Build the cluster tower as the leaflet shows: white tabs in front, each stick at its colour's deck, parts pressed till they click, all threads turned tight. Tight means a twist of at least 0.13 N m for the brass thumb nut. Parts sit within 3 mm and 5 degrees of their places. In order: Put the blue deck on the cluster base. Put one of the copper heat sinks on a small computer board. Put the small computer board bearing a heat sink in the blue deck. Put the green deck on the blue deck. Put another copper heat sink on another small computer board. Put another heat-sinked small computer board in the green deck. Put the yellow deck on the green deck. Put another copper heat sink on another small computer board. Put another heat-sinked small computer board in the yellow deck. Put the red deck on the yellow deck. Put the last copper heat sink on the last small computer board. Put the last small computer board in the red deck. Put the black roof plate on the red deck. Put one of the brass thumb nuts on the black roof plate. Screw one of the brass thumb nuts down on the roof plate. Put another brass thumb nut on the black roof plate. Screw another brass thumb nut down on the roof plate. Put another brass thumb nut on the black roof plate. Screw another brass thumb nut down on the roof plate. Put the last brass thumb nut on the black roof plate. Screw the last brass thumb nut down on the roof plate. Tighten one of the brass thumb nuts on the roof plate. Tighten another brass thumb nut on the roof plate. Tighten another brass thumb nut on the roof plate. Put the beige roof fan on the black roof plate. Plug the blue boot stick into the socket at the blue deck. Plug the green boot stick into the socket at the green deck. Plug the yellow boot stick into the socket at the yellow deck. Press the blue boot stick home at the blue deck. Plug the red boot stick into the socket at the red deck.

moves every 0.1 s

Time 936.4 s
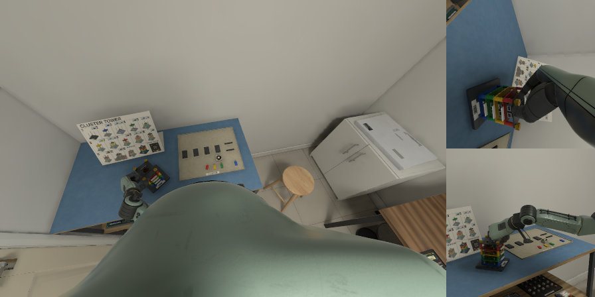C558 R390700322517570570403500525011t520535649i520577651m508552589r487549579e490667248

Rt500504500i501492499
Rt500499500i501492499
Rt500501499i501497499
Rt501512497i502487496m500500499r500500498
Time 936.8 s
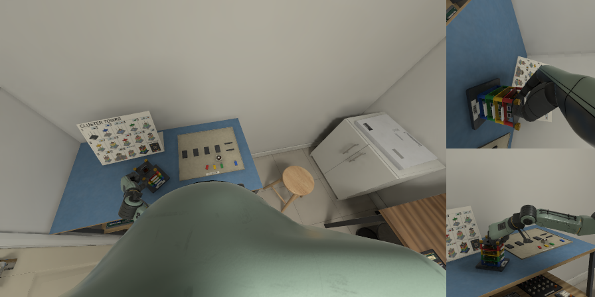C558 R390700322517570570403499525006t520537649i521572651m508552589r487549580e490667248

Rt502524492i504477491m500500496r500500496
R501501500500501499500t503531489i506470487
R499501500500506499500m500500496r500500497
R498501501499512500500t503529489m500500496r500500497
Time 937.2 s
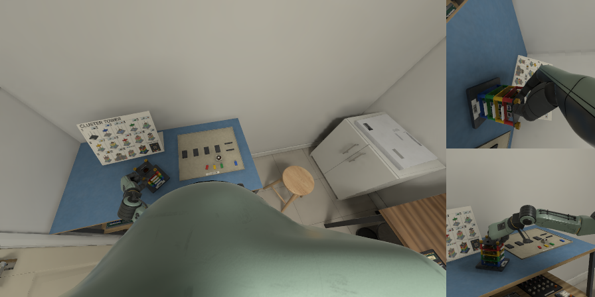C558 R390700322520569569404500528002t520540648i521570650m508553585r487549575e488667248

R498501501499515500500i506470487m500500496r500500497
R498501501500516499500m500500496r500501497
R498501501500516499500m500500496r500501497
R498501501500515499500
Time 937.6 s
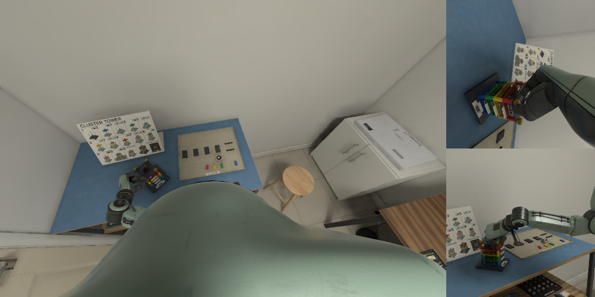C558 R389700322535570563413500549003t519539649i522569650m508553580r487550571e479666250

R499501501500515499500t505530488m500500497r500501497
R499501501499514500500
R500500501499509500500t506531488i505472488m500501498r500501498
hold
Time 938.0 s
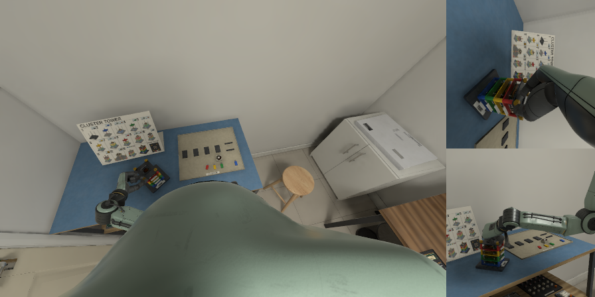C558 R389700322546570555423499564003t517539649i522568650m508553577r487551568e471664252

hold
hold
Rt504524491i502479491r500501499
Rt501508498i500493498r500501500
